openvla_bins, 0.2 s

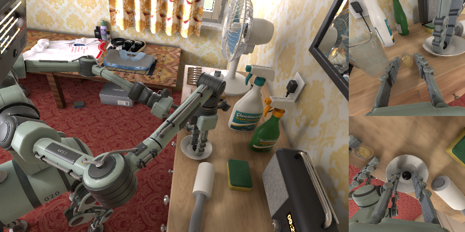R 76 98 764, -9 74 67, 29 66 -69, 34. L 72 29 855, 87 50 0, -35 61 -71, 42. Camera 609, 9 -74 -67

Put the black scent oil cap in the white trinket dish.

128 126 126 128 128 128 74 126 126 128 128 128 128 92
